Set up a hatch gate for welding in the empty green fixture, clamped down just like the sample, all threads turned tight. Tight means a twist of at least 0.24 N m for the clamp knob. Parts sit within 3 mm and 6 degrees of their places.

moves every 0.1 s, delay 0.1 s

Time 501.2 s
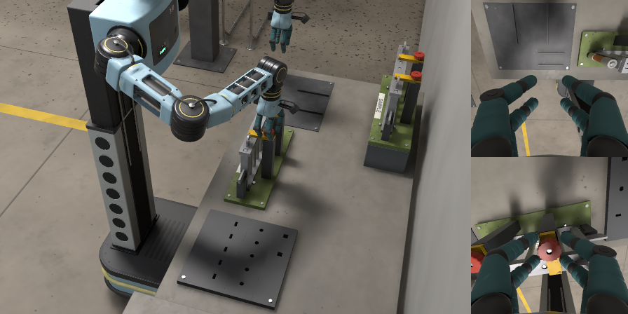C543 R525781584500600499473500404028t519478631i519522631m481523631r481478631e470726530 L538764679500600500470500405033t519524631i519475631m481476631r481524631e492712740

R499499499500418500500
R498500499500418500500
R499500499500418500500
R498500499500418501500
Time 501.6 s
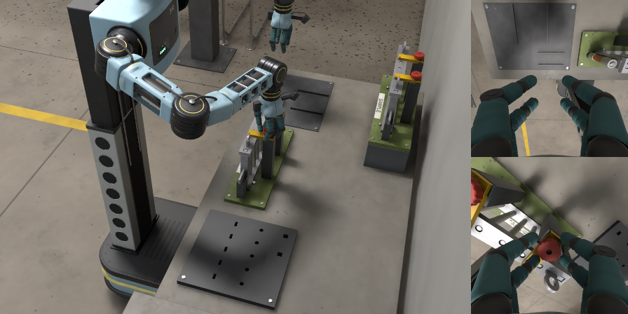C543 R525781584501600500558499419028t519478631i519522631m481523631r481478631e470724530 L538764679500600500470500405033t519524631i519475631m481476631r481524631e492712740

R499499499500418501500
R499499499500418501500
R499499499500419500500t500505500i500495500m500495500r500505500
R499499500501419500500
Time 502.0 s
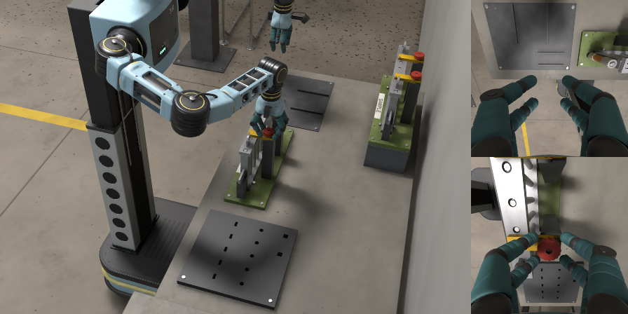C543 R525781584500600500600500494027t519479631i519522631m481522631r481479631e470721530 L538764679500600500470500405033t519524631i519475631m481476631r481524631e492712740

R498499500500424500500t500505500i500495500m500495500r500505500
R498500500500445500500t500505500i500495500m500495500r500505500
Rt500501500i500499500m500499500r500501500
R499499499500487500500t500508497i500488496m500489496r500511496
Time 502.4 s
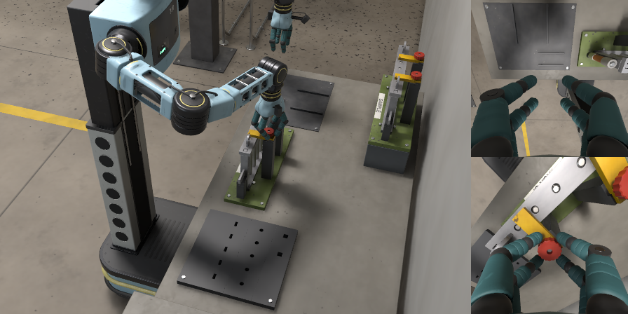C543 R525781584500600500582500557015t519485631i519516631m481516631r481484631e470720530 L538764679500600500470500405033t519524631i519475631m481476631r481524631e492712740

Rt500501500i500499500m500499500r500501500
Rt500507497i500490496m500490496r500510496
Rt500511496i500485493m500485494r500514494
Ri500484493
R499499499500506500500t499509496i500486494m500487494r500512495
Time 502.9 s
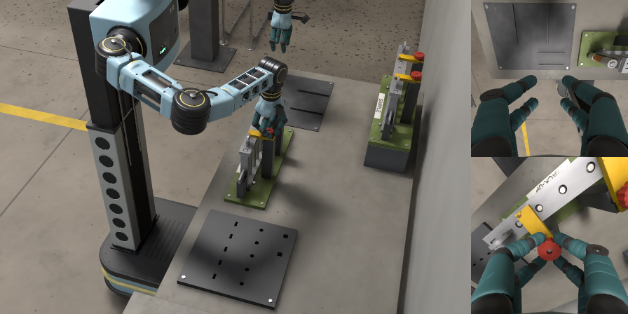C543 R525781584500600500580500560008t519488630i519512630m481512630r481489629e470720530 L538764679500600500470500405033t519524631i519475631m481476631r481524631e492712740

R499499499500528500500t499507497i500488495m500489495r500510496
R499499499500551500500i500490496m500490496r500508497
R499499499500570500500t500506498m500491497
R499499499500578500500t500507497i500489496m500490496r500509496
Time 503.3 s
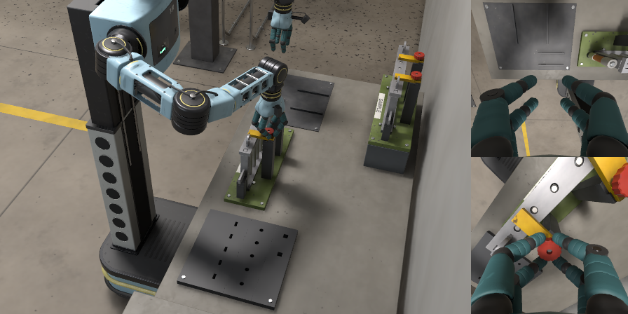C543 R525781584500600500595500532008t519488630i519512630m481512630r481489630e470721530 L538764679500600500470500405033t519524631i519475631m481476631r481524631e492712740

R499499499500581499500
R498499499500582499500
R498499499500583499500i500491496m500491496r500508496
R499499499500583499500
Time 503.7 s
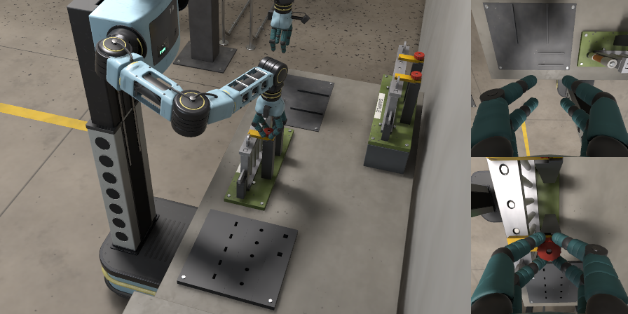C543 R525781584500600500585500448008t519487630i519511630m481512630r481489630e470723530 L538764679500600500470500405033t519524631i519475631m481476631r481524631e492712740

R499499499500583500500e498512502
R499499499500583499500
R499499499500583499500i500490496r500510496
R499499499500583499500
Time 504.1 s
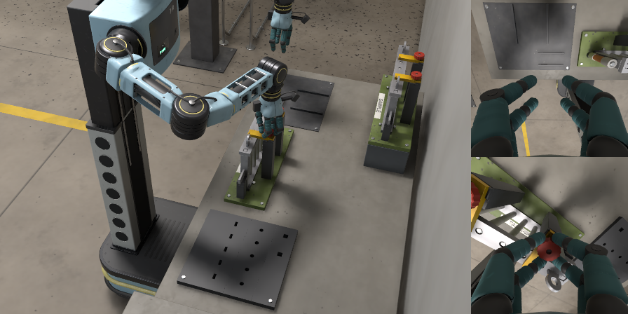C543 R525781584500600500512500401008t519487630i519511630m481512630r481488629e469726530 L538764679500600500470500405033t519524631i519475631m481476631r481524631e492712740

R499499499500583500500
R499499499500583500500
R499499499500583500500
R499499499500583500500t499508497m500490495
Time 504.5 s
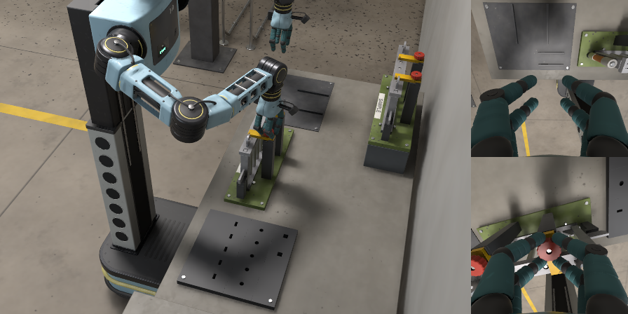C543 R525781584500600500430500428008t519487630i519511630m481512630r481489629e469729531 L538764680500600500470500405033t519524631i519475631m481476631r481524631e492712740

R499499499500583500500
R499499499500583500500
R499499499500583500500
R499499499499583500500
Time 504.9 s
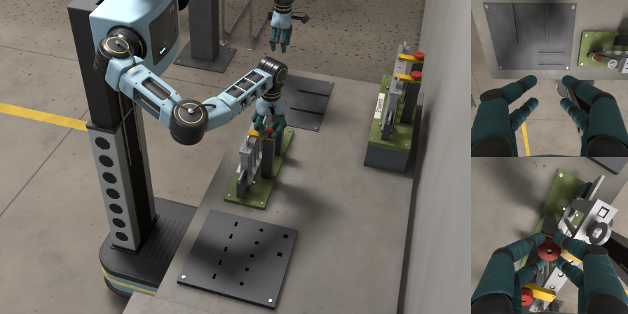C543 R525782584500600500400500510008t519488630i519511630m481512630r481489629e468732532 L538764679500600500470500405033t519524631i519475631m481476631r481524631e492712740

R499499499500583500500
R499499498500583500500
R498499499500583500500
R498499499500583500500
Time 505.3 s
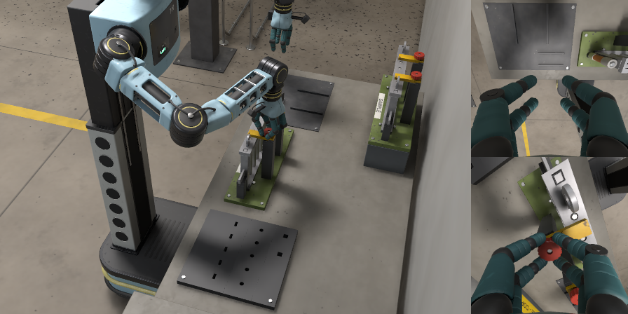C543 R525782584500600500446500584008t519488630i519512630m481513630r481490629e468736533 L538764679500600500470500405033t519524631i519475631m481476631r481524631e492712740

R498499499500583500500
R498499499500577500500
R498499499500555500500
R499499499500532500500i500489495m500489496r500508497
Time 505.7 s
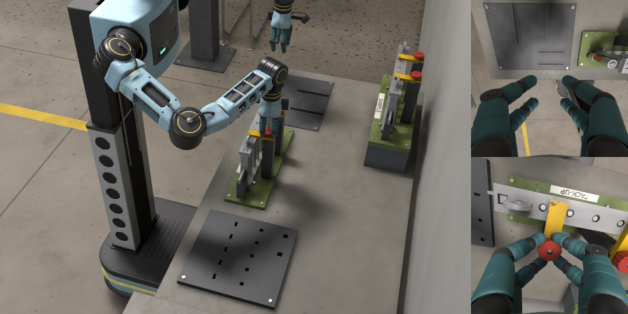C543 R525782584499600500529500596008t519488630i519512630m481512630r481490629e467739535 L538764679500600500470500405033t519524631i519475631m481476631r481524631e492712740

hold
Rt500506498i500491496m500491497r500506498
Rt500504499i500493497m500494498r500504499
Ri500494497
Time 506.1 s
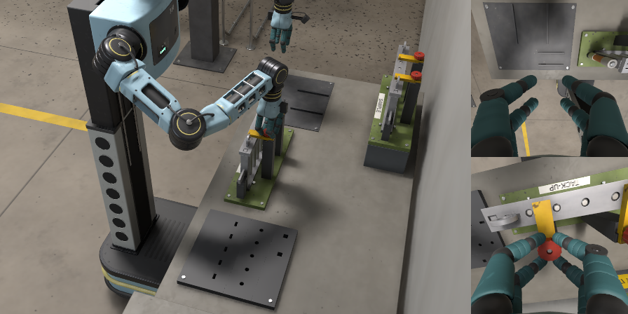C543 R525782584499600500546500589008t519488630i519512630m481512630r481489630e467740535 L538764679500600500470500405033t519524631i519475631m481476631r481524631e492712740

R498499499500499500500t500503499i500495498m500496499r500503499
R498500499500495500500t500501499i500498499m500499499r500501499
R498500499500487500500t500499500i500501500m500501500r500499500
R498500499500466500500t500497500i500503500m500503500r500497500
